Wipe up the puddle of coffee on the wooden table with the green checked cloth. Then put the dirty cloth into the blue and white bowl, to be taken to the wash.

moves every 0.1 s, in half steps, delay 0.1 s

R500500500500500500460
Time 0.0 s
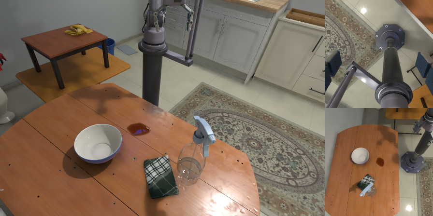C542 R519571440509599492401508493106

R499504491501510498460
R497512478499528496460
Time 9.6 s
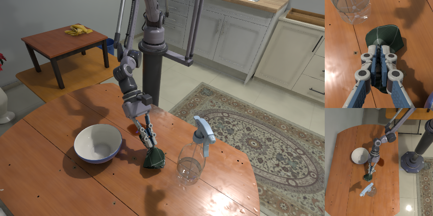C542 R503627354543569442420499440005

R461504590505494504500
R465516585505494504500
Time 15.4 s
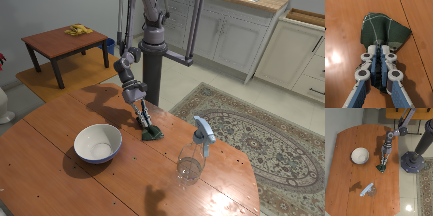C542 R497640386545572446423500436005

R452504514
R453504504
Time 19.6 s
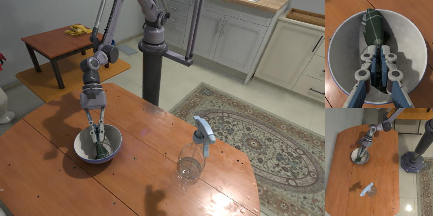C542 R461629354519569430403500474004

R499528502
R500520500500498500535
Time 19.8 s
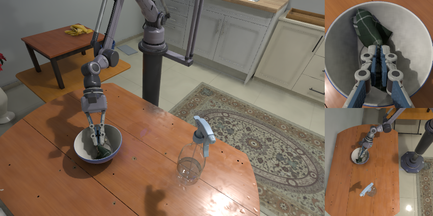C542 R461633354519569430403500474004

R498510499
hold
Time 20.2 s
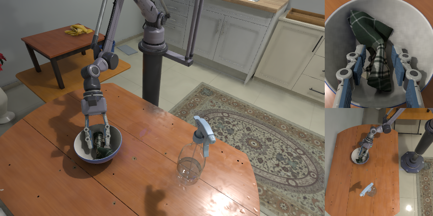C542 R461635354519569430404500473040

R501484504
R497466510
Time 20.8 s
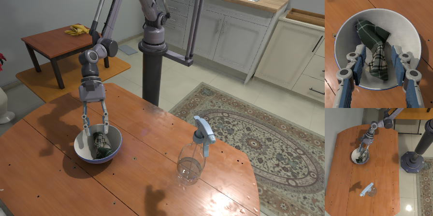C542 R460622359519569430404500473044

R489424549500500500540
R489434549498500499523
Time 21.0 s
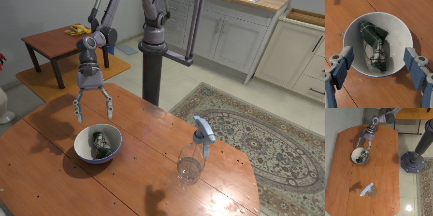C542 R458613364519569430404500473089

R489450541
R490464531
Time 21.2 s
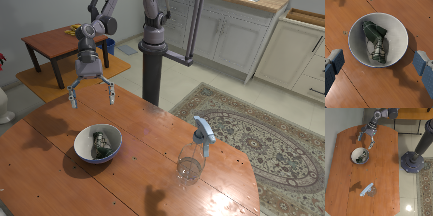C542 R457606369519569430404500473099

R497480516500500500500
hold
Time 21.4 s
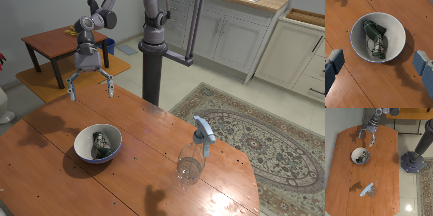C542 R456603372519569430404500473099

hold
hold
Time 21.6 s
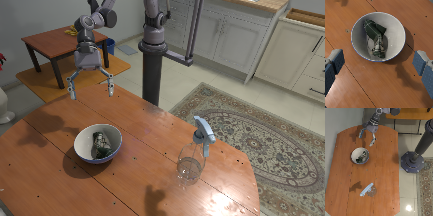C542 R456602372519569430404500473099

hold
hold
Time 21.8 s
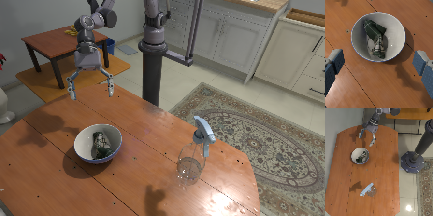C542 R456602372519569430404500473099

hold
hold
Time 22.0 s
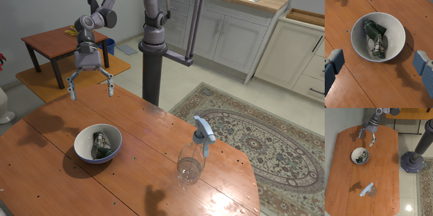C542 R456602372519569430404500473099

hold
hold
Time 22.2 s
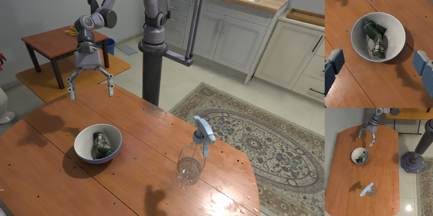C542 R456602372519569430404500473099

hold
hold
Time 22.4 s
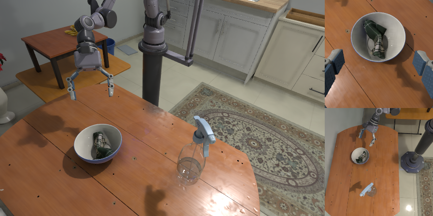C542 R456602372519569430404500473099

hold
hold
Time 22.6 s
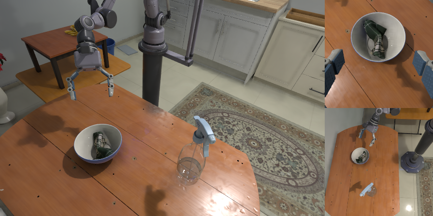C542 R456602372519569430404500473099

hold
hold
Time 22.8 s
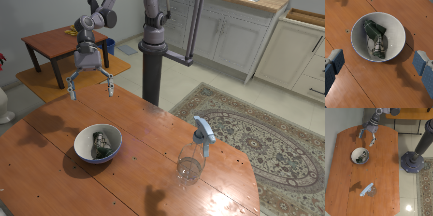C542 R456602372519569430404500473099

done
